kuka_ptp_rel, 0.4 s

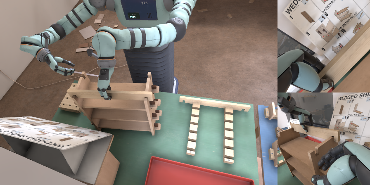R joints 51 59 -15 86 137 -88 46, 527 -219 1129, -34 71 -62, 90 43 0, 20, tips 13 23 104, 18 55 105, 3 56 105. L joints 97 22 -53 59 83 -105 88, 647 5 1135, 2 -1 -100, -100 -7 -2, 7, tips 13 -30 105, 17 -50 105, 4 -49 105. Torso joints 265. Base. Camera 991 298 1692, -53 -26 -81, -23 96 -15

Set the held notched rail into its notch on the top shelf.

L: PTP_REL {A1 -0.54, A2 0.07, A3 -0.16, A4 0.48, A5 -0.39, A6 0.31, A7 0.19}
L: GRIP(0.0)
L: SET_thumb({thumb_x 1.5, thumb_y 1.0, thumb_z -0.1})
L: SET_index({index_x 0.3, index_y 0.5, index_z -1.1})
L: SET_middle({middle_x -0.3, middle_y -0.4, middle_z -1.0})
